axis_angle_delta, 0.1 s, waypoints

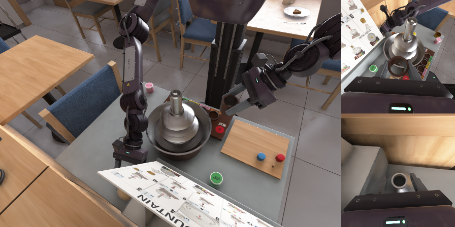R 739 -56 827, 75 16 -64, 22 -98 0, 68. L 421 170 1032, 36 -61 -71, -86 -50 0, 50. Base. Camera 802 230 1455, -49 -37 -79, -52 85 -8

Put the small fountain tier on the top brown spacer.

right position: 0.0 -0.1 0.0
left position: 2.8 -5.0 6.6; rotation: -0.99 -0.11 -0.03 0.8; gripper: 3.9
base: 0.0 0.0 0.0
